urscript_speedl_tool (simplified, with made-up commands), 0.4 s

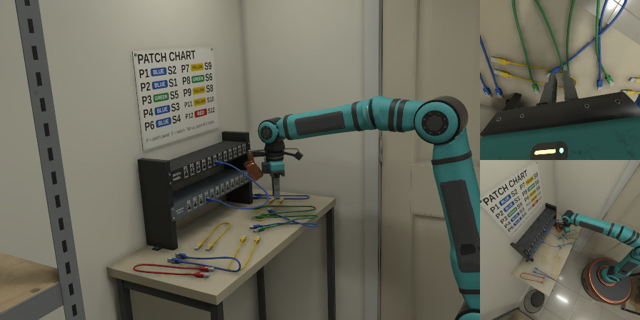R 97 514 1641, 0 100 -1, 11 -1 -99, 14. Camera 599, -1 23 97, 100 6 0

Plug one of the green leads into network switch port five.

speedl(in_tool([0.000, 0.001, 0.017, 0.00, 0.00, 0.00]), a=5)
rq_move(223)
